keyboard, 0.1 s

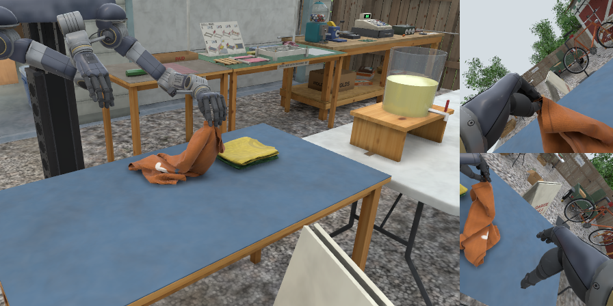R -385 351 1175, 0 100 0, 68 0 -73, 96, tips 15 -12 123, 21 106 124, 4 106 125, -13 107 122, -28 104 102. L -46 435 1212, 25 72 -65, -26 70 67, 0, tips 15 -39 125, 22 -52 126, 4 -49 126, -12 -47 122, -28 -49 110. Base. Camera 639, 1 41 91, 100 -3 0

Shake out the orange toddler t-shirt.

L> d7 f12 s6 q1
